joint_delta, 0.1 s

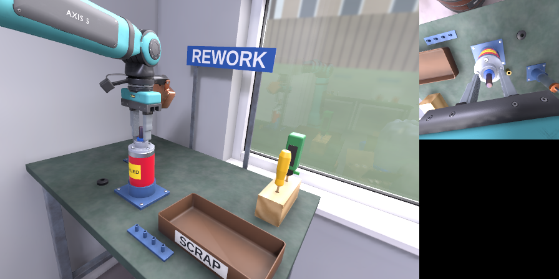R joints -40 3 95 0 82 15, 542 405 975, 0 0 -100, -42 91 0, 40. Camera 415 -178 1168, 49 81 -32, 87 -49 9

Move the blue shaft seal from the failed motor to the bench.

R500499505500495500500
